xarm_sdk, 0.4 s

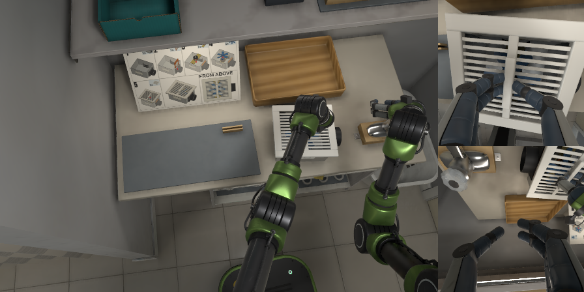R 597 -406 1125, 62 -1 -79, 0 100 0, 22, tips 0 -20 145, 12 19 146, -12 19 146. L 635 -214 946, 14 9 -99, -21 -97 -12, 9, tips 0 9 143, 12 -17 146, -12 -17 146. Base. Camera 235 188 2099, 33 -6 -94, -23 -97 -1
right.set_servo_cartesian([596.7, -405.7, 1124.5, -179.7, 38.1, 179.9])
right.set_gripper_position(147)
right.move_thumb(0.0, -20.1, 145.1)
right.move_index(11.5, 19.0, 146.5)
right.move_middle(-11.5, 18.6, 146.1)
left.set_servo_cartesian([635.1, -213.8, 945.6, -173.1, -7.0, -12.8])
left.set_gripper_position(61)
left.move_thumb(0.0, 9.2, 142.8)
left.move_index(11.5, -17.0, 146.0)
left.move_middle(-11.5, -16.9, 146.0)
base.move(0.0, 0.0, 0.0)

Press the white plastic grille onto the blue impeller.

right.set_servo_cartesian([598.9, -406.3, 1123.2, -179.7, 38.0, 179.9])
right.set_gripper_position(148)
right.move_index(11.5, 18.5, 146.4)
right.move_middle(-11.5, 18.2, 146.0)
left.set_servo_cartesian([634.4, -212.0, 931.9, -172.9, -6.5, -12.8])
left.set_gripper_position(0)
left.move_thumb(0.0, -17.6, 126.9)
left.move_index(11.5, 8.1, 135.0)
left.move_middle(-11.5, 8.3, 135.1)
base.move(0.1, 0.0, 0.0)
